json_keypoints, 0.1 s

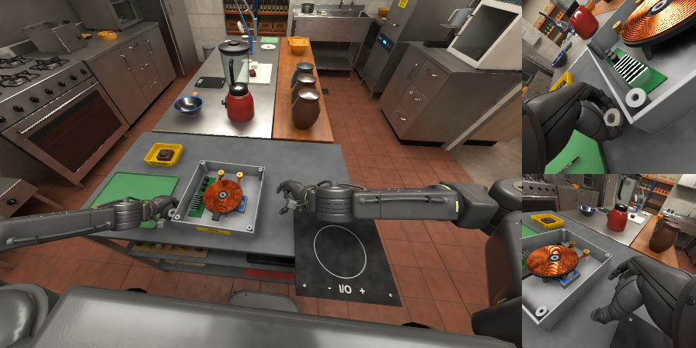R 403 -24 153, -6 43 -90, 99 16 1, 40, tips 12 3 105, 13 75 105, 5 36 62, -8 34 56, -17 33 50. L 387 368 22, 0 0 -100, -100 5 0, 29, tips 13 -18 105, 20 -59 105, 6 -60 105, -9 -34 52, -17 -33 47. Base. Head 6 52. Camera 128 9 627, 62 6 -78, 10 -99 0
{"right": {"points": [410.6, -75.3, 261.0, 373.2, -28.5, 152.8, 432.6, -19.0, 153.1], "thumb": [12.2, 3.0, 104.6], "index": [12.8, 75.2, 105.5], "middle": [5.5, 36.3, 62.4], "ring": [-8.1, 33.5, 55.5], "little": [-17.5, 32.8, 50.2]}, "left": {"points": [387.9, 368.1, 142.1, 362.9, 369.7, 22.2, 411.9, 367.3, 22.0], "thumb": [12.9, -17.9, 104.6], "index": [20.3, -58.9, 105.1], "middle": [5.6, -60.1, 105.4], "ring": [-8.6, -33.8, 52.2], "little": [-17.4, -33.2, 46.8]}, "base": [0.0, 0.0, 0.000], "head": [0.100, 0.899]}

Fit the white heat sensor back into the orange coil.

{"right": {"points": [410.8, -75.3, 260.9, 373.6, -28.4, 152.6, 432.7, -19.0, 153.0], "thumb": [12.4, 3.6, 104.2], "index": [12.8, 75.4, 105.5], "middle": [5.5, 36.3, 61.9], "ring": [-8.5, 33.6, 55.3], "little": [-17.2, 32.8, 50.3]}, "left": {"points": [387.9, 368.2, 142.1, 370.3, 369.3, 22.2, 404.6, 367.6, 22.1], "thumb": [13.5, -32.4, 101.6], "index": [19.1, -54.4, 104.1], "middle": [4.5, -52.1, 103.3], "ring": [-8.7, -33.8, 51.3], "little": [-17.1, -33.3, 45.7]}, "base": [0.1, 0.0, 0.000]}
